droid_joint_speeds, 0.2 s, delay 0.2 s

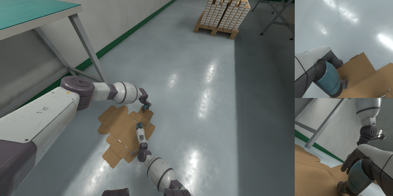R joints 42 6 -45 67 61 44 -49, 638 73 38, 74 10 -66, 66 9 75, 31, tips 21 33 153, 30 84 155, 5 85 155. L joints 113 14 -119 60 79 -41 22, 784 32 74, -39 29 -88, -70 53 48, 0, tips 21 -46 149, 33 -64 155, 5 -68 154. Torso joints 37. Base. Head 0 55. Camera 334 0 948, 57 0 -82, 0 -100 0

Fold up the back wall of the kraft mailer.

[0.00, 0.00, 0.00, 0.00, 0.00, 0.00, 0.00, 0.54, 0.000, 0.000, 0.000, 0.000, 0.000, 0.000, 0.000, 0.000, 0.000, 0.00, 0.00, 0.00, -0.01, 0.00, 0.00, -0.01, 1.00, 0.000, 0.000, 0.000, -0.006, -0.007, 0.001, 0.000, 0.000, 0.000, 0.000, 0.000, 0.000, 0.00, 0.00, 0.00]
